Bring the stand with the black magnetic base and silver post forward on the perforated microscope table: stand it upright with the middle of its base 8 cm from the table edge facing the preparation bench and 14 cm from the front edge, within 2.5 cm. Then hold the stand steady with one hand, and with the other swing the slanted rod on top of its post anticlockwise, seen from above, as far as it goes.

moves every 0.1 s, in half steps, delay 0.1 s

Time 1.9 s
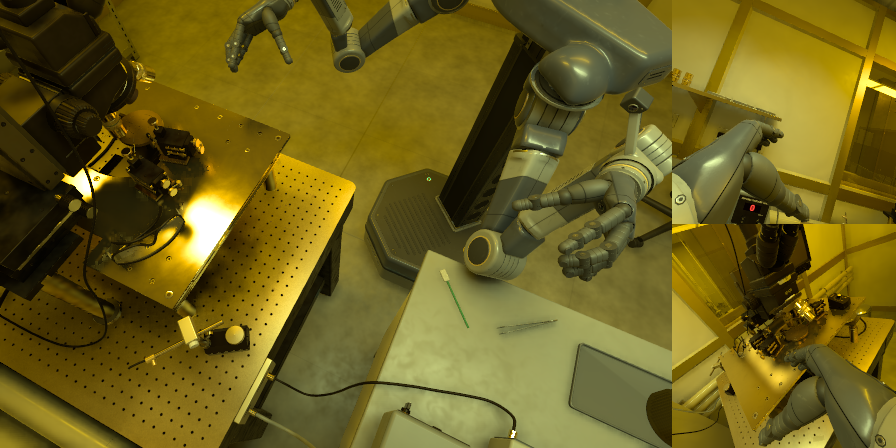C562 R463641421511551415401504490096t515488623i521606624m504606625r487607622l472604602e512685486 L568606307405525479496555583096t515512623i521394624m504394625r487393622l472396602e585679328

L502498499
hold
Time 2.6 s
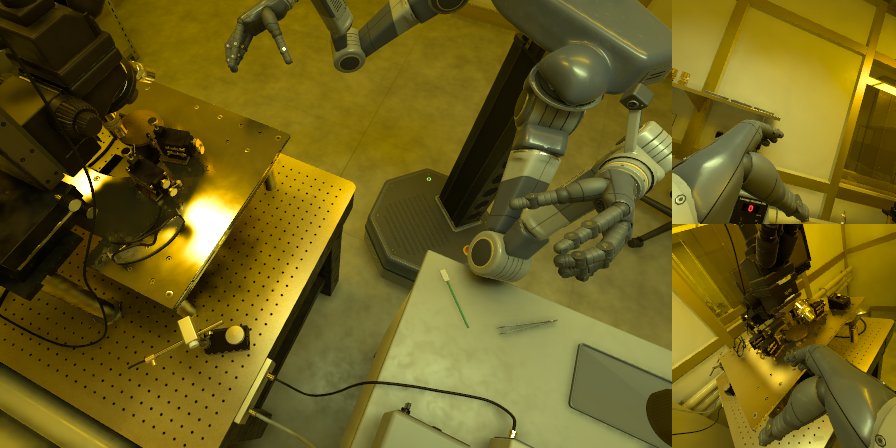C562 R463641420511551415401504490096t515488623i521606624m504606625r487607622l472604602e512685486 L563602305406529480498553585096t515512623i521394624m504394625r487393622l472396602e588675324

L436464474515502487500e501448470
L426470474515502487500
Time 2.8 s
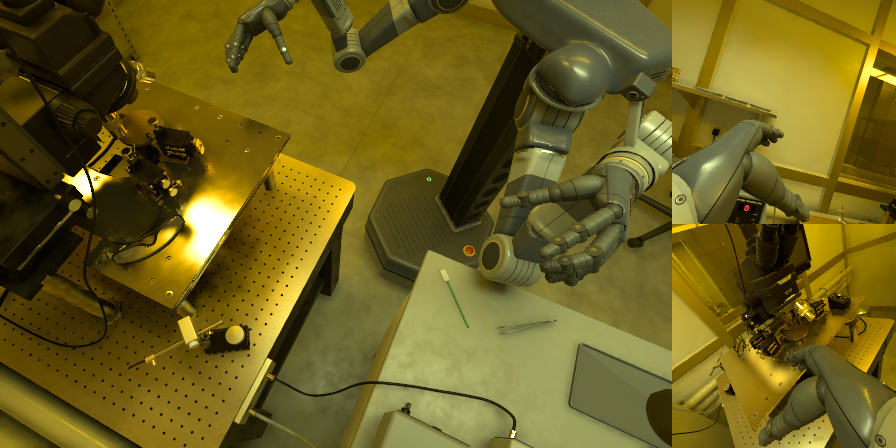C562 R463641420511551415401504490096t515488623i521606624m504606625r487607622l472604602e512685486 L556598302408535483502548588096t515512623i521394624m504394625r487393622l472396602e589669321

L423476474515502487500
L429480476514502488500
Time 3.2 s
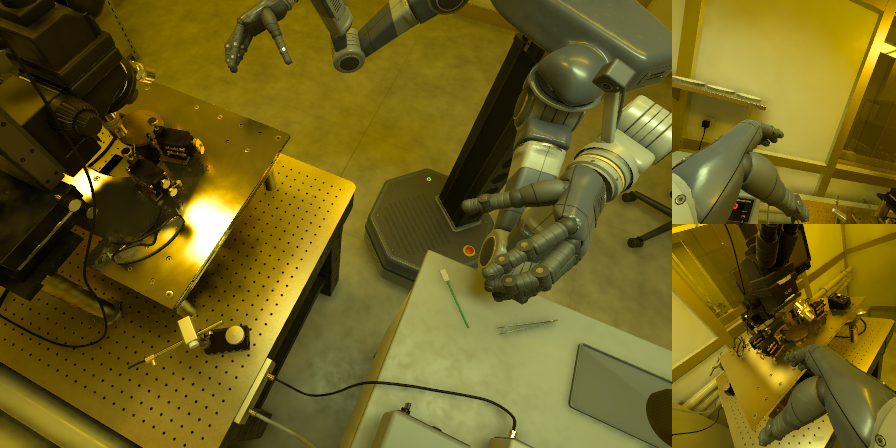C562 R463641420511551415401504490096t515488623i521606624m504606625r487607622l472604602e512685486 L541595296411545489508538592096t515512623i521394624m504394625r487393622l472396602e583659319

L493496497502500499500
L502498503
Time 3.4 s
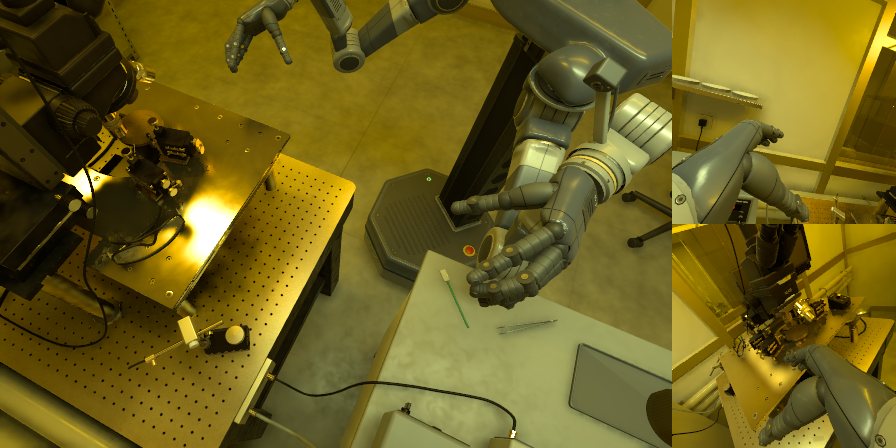C562 R463641420511551415401504490096t515488623i521606624m504606625r487607622l472604602e512685486 L539595296412546490508537593096t515512623i521394624m504394625r487393622l472396602e582659318

hold
hold
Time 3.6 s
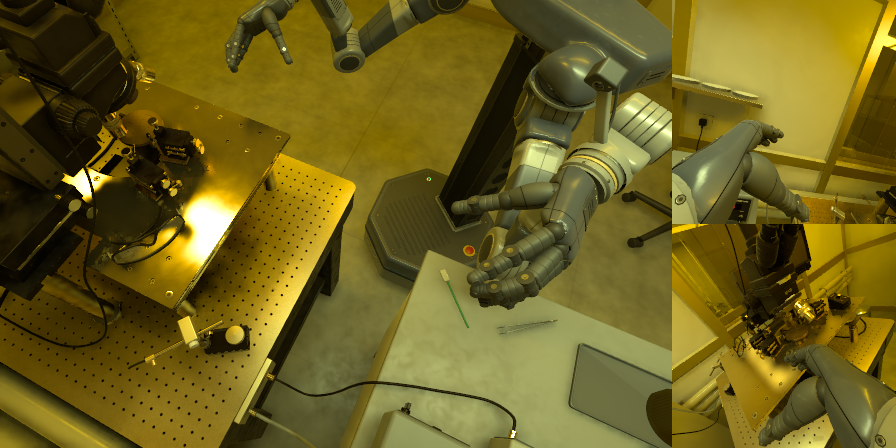C562 R463641420511551415401504490096t515488623i521606624m504606625r487607622l472604602e512685486 L540594296412546490508537593096t515512623i521394624m504394625r487393622l472396602e582658318

hold
R501498502 L502498503
L503498505
hold
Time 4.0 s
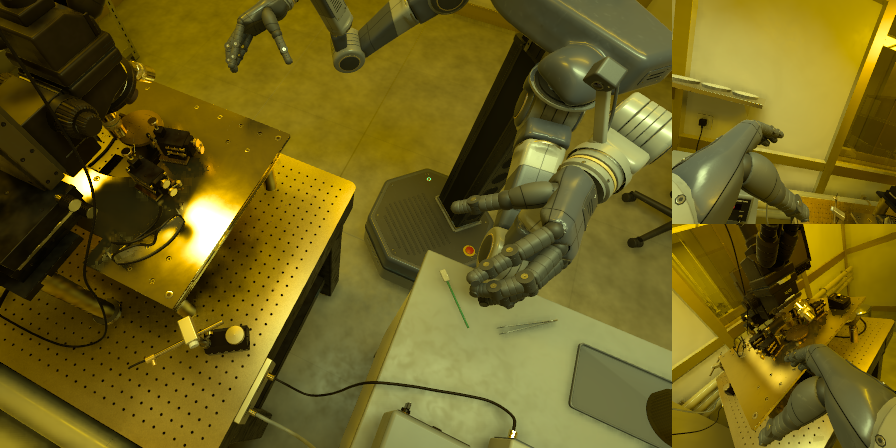C562 R463641420511551415401504490096t515488623i521606624m504606625r487607622l472604602e512685486 L539594296412546490508537593096t515512623i521394624m504394625r487393622l472396602e582659318

hold
hold
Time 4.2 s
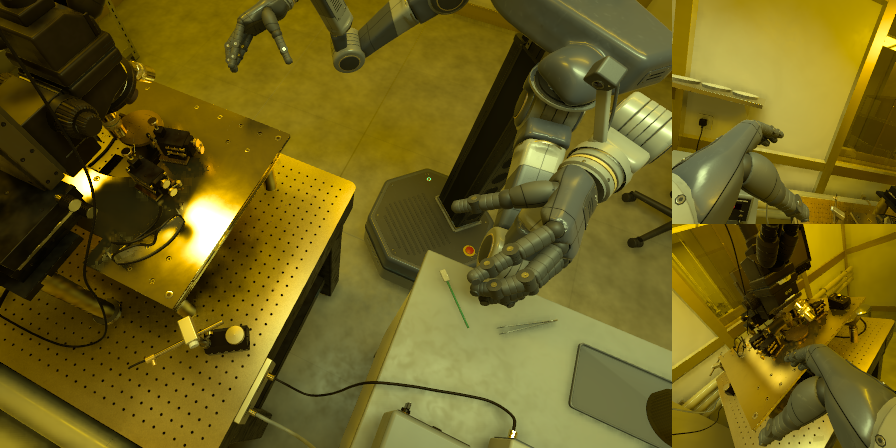C562 R463641420511551415401504490096t515488623i521606624m504606625r487607622l472604602e512685486 L540594296412546490508537593096t515512623i521394624m504394625r487393622l472396602e582659318

L500498500
L494496492502500503500
L482496478507500507500e478504511
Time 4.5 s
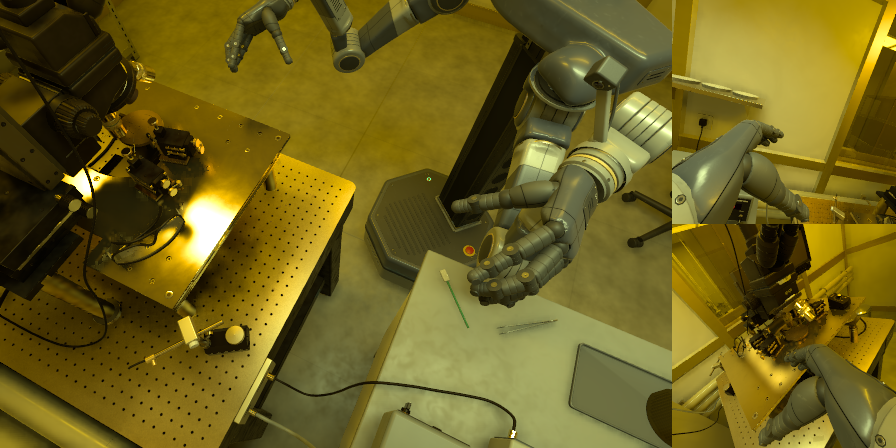C562 R463641420511551415401504490096t515488623i521606624m504606625r487607622l472604602e512685486 L539594296411545490508537593096t515512623i521394624m504394625r487393622l472396602e582659319

L466500463511498509500e458506520
L449508448514498510500e442508529
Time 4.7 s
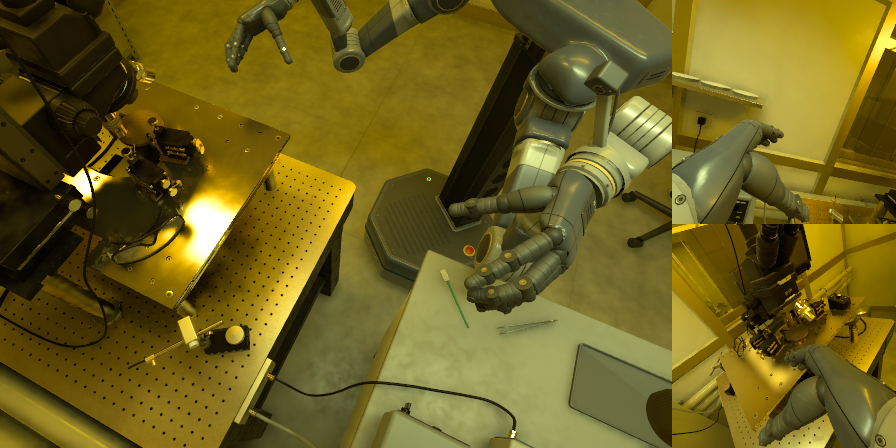C562 R463641420511551415401504490096t515488623i521606624m504606625r487607622l472604602e512685486 L537594293410543491507534594096t515512623i521394624m504394625r487393622l472396602e578659321

L429522437517498507500e432510538
L410542434520496503500e425512550
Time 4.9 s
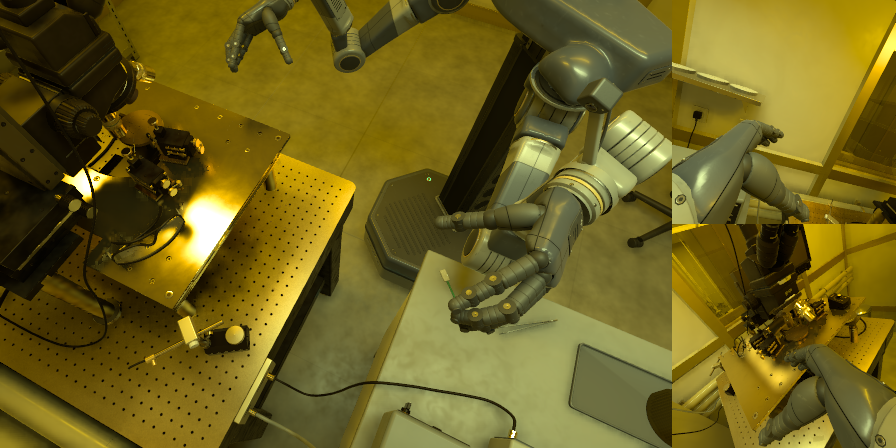C562 R463641420511552415401504490096t515488623i521606624m504606625r487607622l472604602e512685486 L530595286409540493506528596096t515512623i521394624m504394625r487393622l472396602e570660324

L390566441520496498500e422514560
L372588453521498492500e422514570
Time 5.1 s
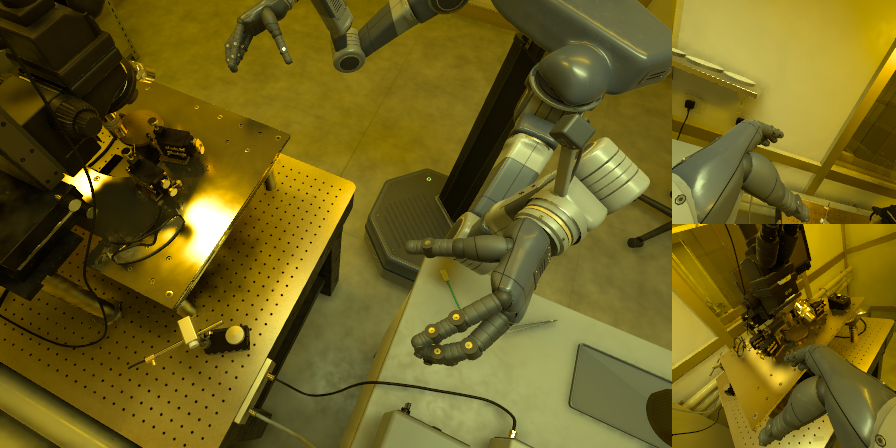C562 R463641420511552415401504490096t515488623i521606624m504606625r487607622l472604602e512685486 L519601279409541496504520598096t515512623i521394624m504394625r487393622l472396602e562661331

L358608475518502485500e426512576
L352624502514504478500e434514580
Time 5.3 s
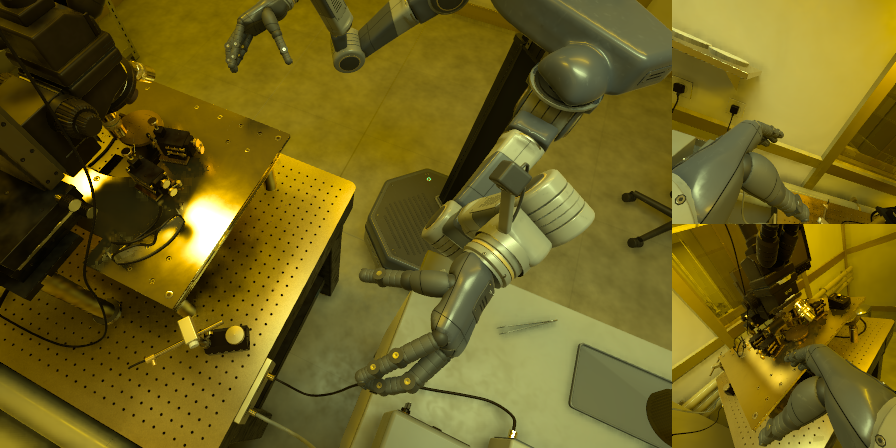C562 R463641420511552415401504490096t515488623i521606624m504606625r487607622l472604602e512685486 L504612274410544500506512599096t515512623i521394624m504394625r487393622l472396602e554662339

L356630525509506474500e443514582
L369624543505510472500e454510577
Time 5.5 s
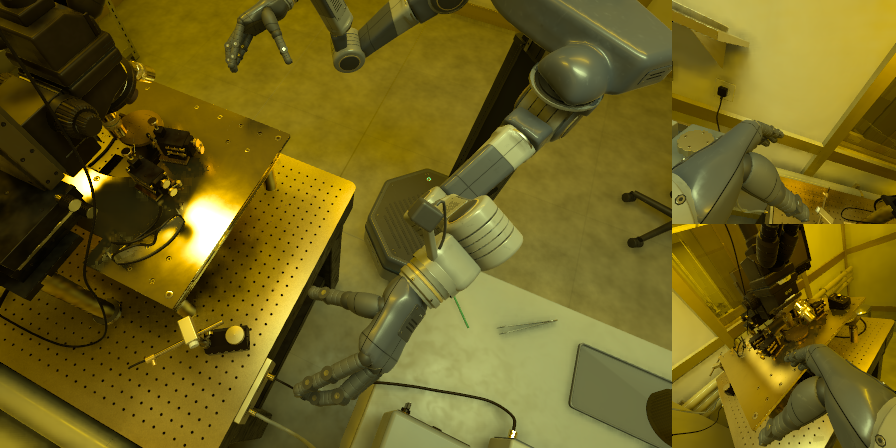C562 R463641420511552415401504490096t515488623i521606624m504606625r487607622l472604602e512685486 L488626275415552504509507599096t515512623i521394624m504394625r487393622l472396602e548664347

L389610554502512474500e465508569
L413590557498510480500e474508557
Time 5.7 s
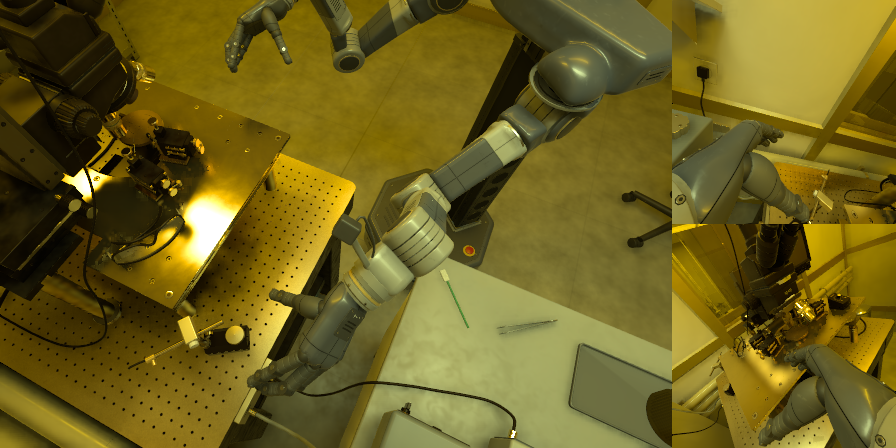C562 R463641420511551415401505490096t515488623i521606624m504606625r487607622l472604602e512685486 L474640280421561509514504599096t515512623i521394624m504394625r487393622l472396602e544664355

L440564547497508485500e484506540
L468534527499506491500e494502519
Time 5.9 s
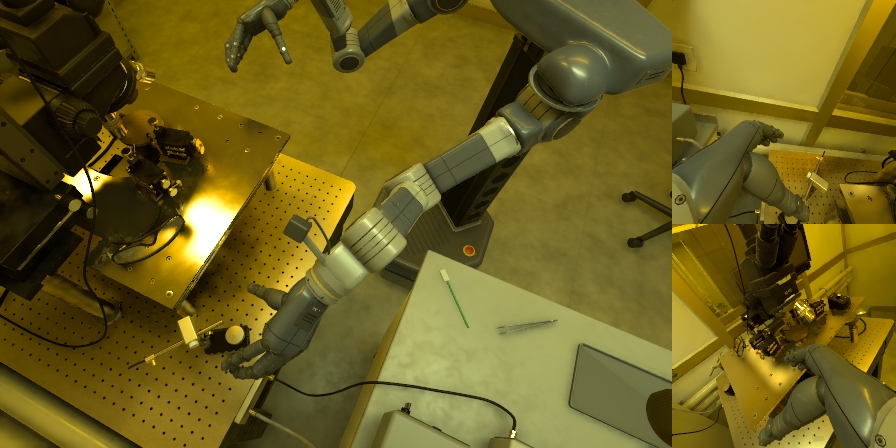C562 R463641421511551415401504490096t515488623i521606624m504606625r487607622l472604602e512685486 L466649287426566511518504598096t515512623i521394624m504394625r487393622l472396602e542665360

L491512511e497500507
hold
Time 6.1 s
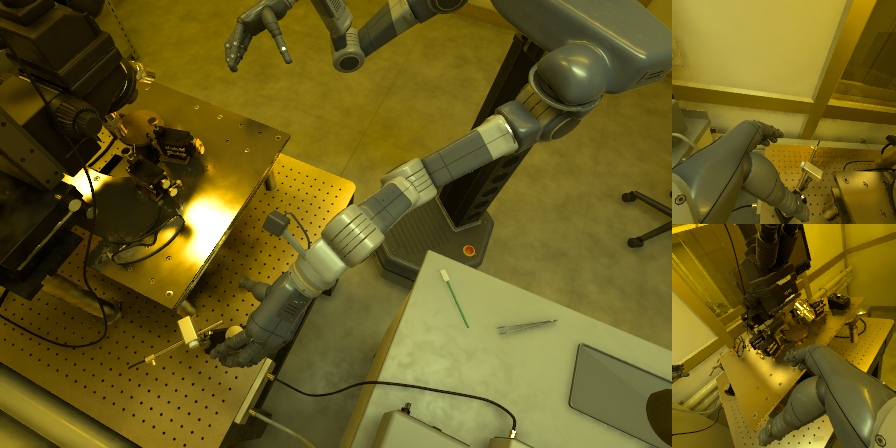C562 R463641421511551415401504490096t515488623i521606624m504606625r487607622l472604602e512685486 L463652289428568513520503598096t515512623i521394624m504394625r487393622l472396602e542665360

L503498500
hold
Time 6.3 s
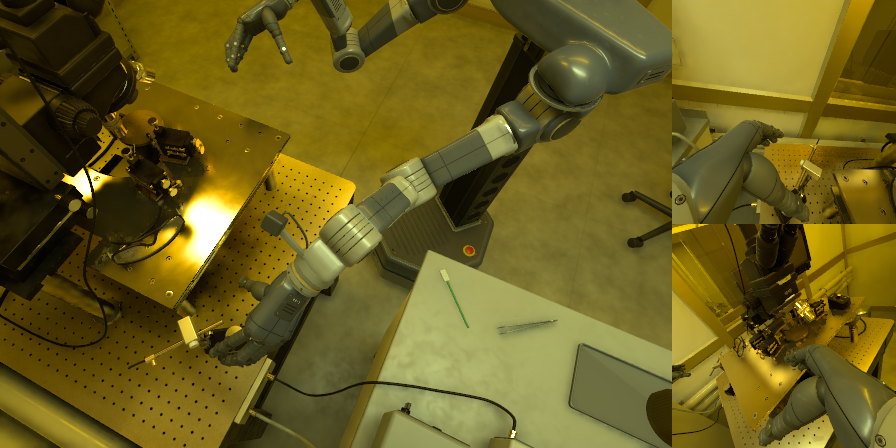C562 R463641420511551415401504490096t515488623i521606624m504606625r487607622l472604602e512685486 L463652289428568513520503598096t515512623i521394624m504394625r487393622l472396602e542666361

L503502500
L503528500
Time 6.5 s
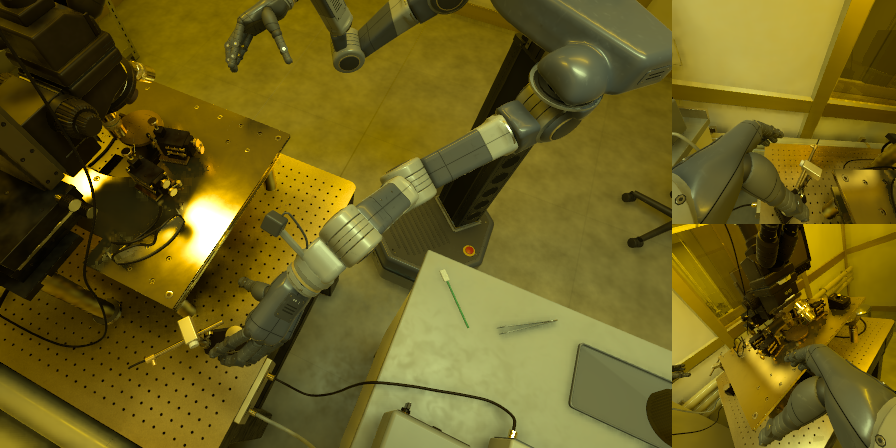C562 R463641421511551415401504490096t515488623i521606624m504606625r487607622l472604602e512685486 L463653289428568513520503598096t515512623i521394624m504394625r487393622l472396602e542666361

L503556500
L504574499
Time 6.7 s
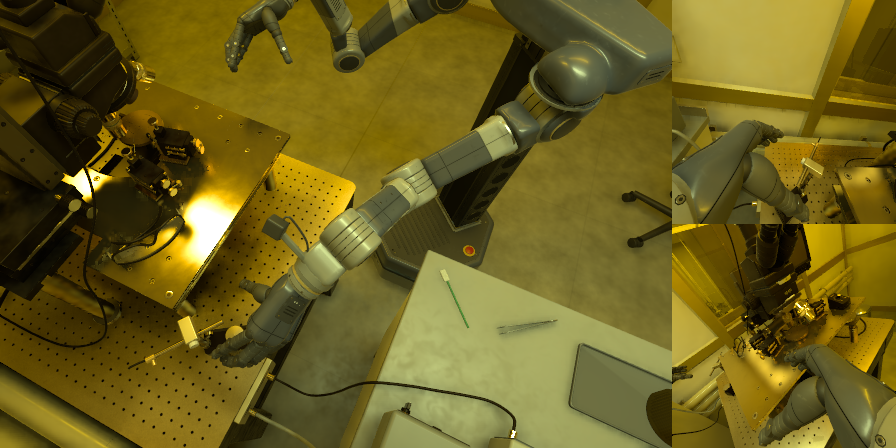C562 R463641421511551415401504490096t515488623i521606624m504606625r487607622l472604602e512685486 L463659289428568513520503598096t515512623i521394624m504394625r487393622l472396602e543669362

L504580499
L506584501
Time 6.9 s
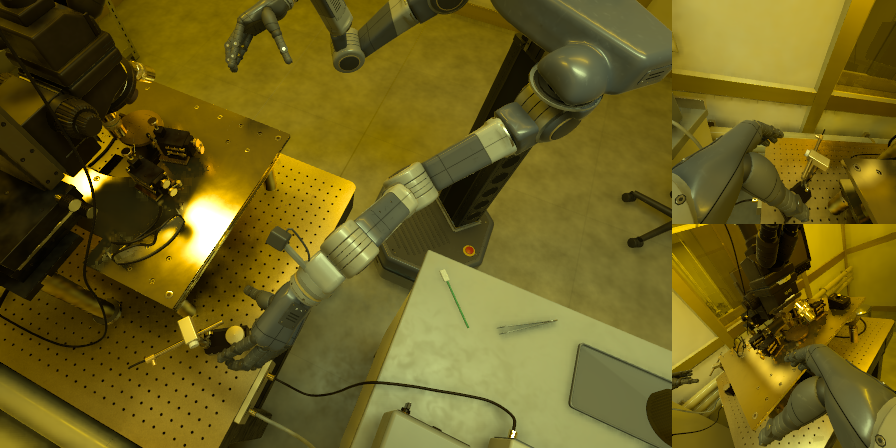C562 R463641420511551415401505490096t515488623i521606624m504606625r487607622l472604602e512685486 L463668289428568513520503598096t515512623i521394624m504394625r487393622l472396602e545674363

L506586501
L504582499
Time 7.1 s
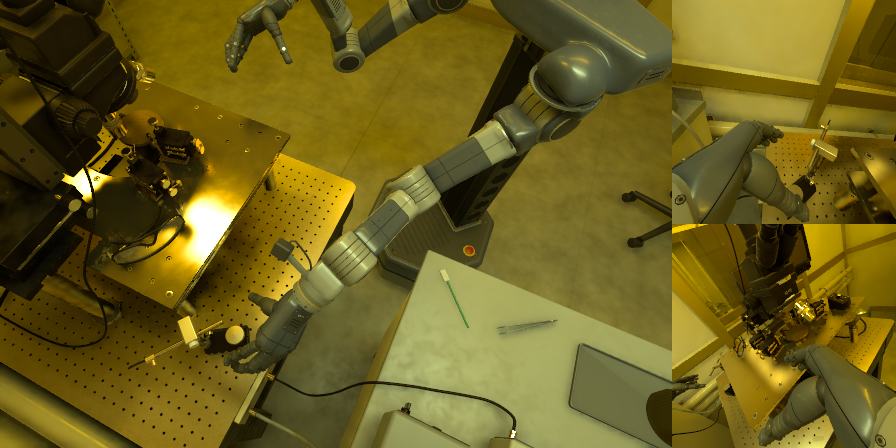C562 R463641420511551415401504490096t515488623i521606624m504606625r487607622l472604602e512685486 L464677289428568513520503598096t515512623i521394624m504394625r487393622l472396602e548679365

L504576499
L504564499
